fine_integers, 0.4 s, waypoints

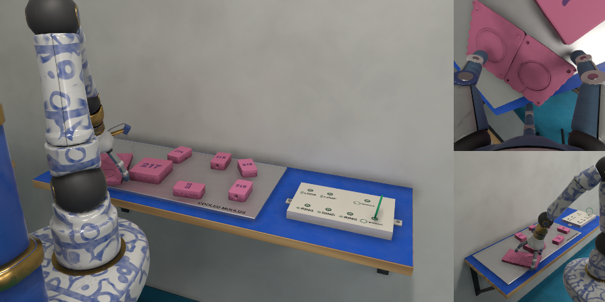R 376 196 36, 31 13 -94, -86 -38 -33, 142, tips 0 -80 147, 69 39 147, -69 40 147. Base. Camera -530 -577 584, 85 35 -40, 38 -92 0
37586,19629,3551,-23862,15579,-2764,14210,0,-7973,14661,6893,3949,14658,-6923,3987,14672,0,0,0

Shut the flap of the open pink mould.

37539,19605,2874,-23872,15399,-2770,14210,0,-7944,14646,6892,3944,14663,-6914,3985,14678,-10,-9,0
